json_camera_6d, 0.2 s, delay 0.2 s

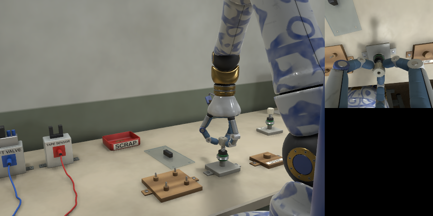R 177 107 838, 2 97 23, 98 2 -19, 24, tips 0 -20 132, 19 7 132, -14 14 132. Base. Camera 379, -3 -97 -23
{"arm": {"position": [0.177, 0.107, 0.838], "rotation": [0.187, -0.232, 0.955, 0.982, 0.021, -0.187], "gripper": 0.024, "thumb": [0.000, -0.020, 0.132], "index": [0.019, 0.007, 0.132], "middle": [-0.014, 0.014, 0.132]}, "base": [0.000, 0.000, 0.000]}

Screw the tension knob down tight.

{"arm": {"position": [0.177, 0.107, 0.838], "rotation": [0.187, -0.232, 0.954, 0.982, 0.022, -0.188], "gripper": 0.038, "thumb": [0.000, -0.026, 0.132], "index": [0.024, 0.014, 0.132], "middle": [-0.022, 0.015, 0.132]}, "base": [0.000, 0.000, 0.000]}
